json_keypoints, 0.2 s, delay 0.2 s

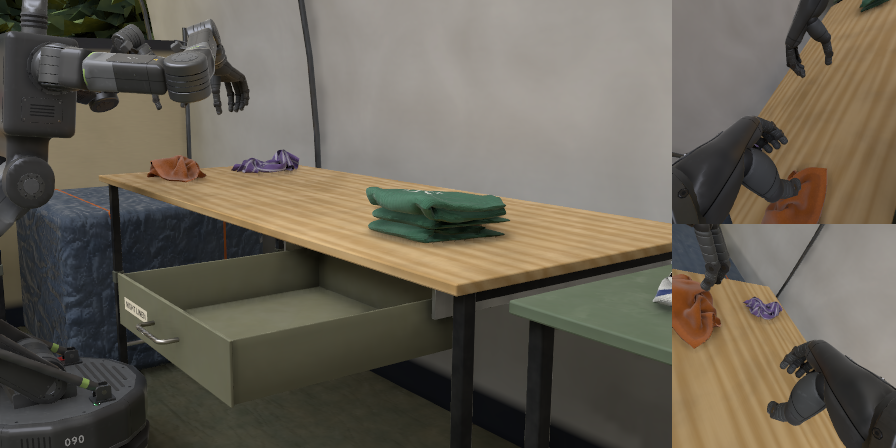R 484 -160 1004, 6 4 -100, 84 54 8, 53, tips 15 13 125, 21 81 126, 4 81 126, -13 81 121, -28 84 110. L 413 65 1012, 7 -4 -100, -84 54 -8, 55, tips 15 -12 124, 21 -82 125, 4 -82 125, -13 -82 122, -27 -85 109. Base. Camera -416 -2104 1062, 53 83 -18, 84 -54 0
{"right": {"points": [477.1, -164.8, 1123.2, 454.0, -179.4, 1000.8, 515.0, -140.0, 1006.3], "thumb": [14.7, 12.9, 124.5], "index": [20.8, 80.6, 125.8], "middle": [4.1, 80.9, 125.6], "ring": [-12.9, 81.3, 121.5], "little": [-27.6, 83.6, 109.5]}, "left": {"points": [404.2, 69.6, 1131.4, 381.0, 85.1, 1008.8, 444.1, 44.3, 1014.8], "thumb": [14.7, -11.9, 124.2], "index": [20.7, -82.1, 125.4], "middle": [3.7, -82.3, 125.4], "ring": [-12.6, -82.4, 121.7], "little": [-27.4, -84.6, 109.2]}, "base": [0.0, 0.0, 0.000]}

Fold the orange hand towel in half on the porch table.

{"right": {"points": [469.5, -108.8, 1082.5, 447.3, -129.6, 960.5, 502.6, -79.0, 965.0], "thumb": [14.8, 12.2, 124.5], "index": [20.7, 81.9, 125.8], "middle": [4.1, 82.3, 125.6], "ring": [-12.9, 82.6, 121.5], "little": [-27.5, 83.8, 109.5]}, "left": {"points": [401.3, 142.9, 1111.8, 374.0, 161.7, 989.7, 440.0, 116.4, 994.3], "thumb": [14.8, -9.2, 124.2], "index": [20.7, -84.4, 125.3], "middle": [3.7, -84.6, 125.4], "ring": [-12.5, -84.7, 121.7], "little": [-27.3, -86.0, 109.2]}, "base": [0.0, -0.1, 0.000]}
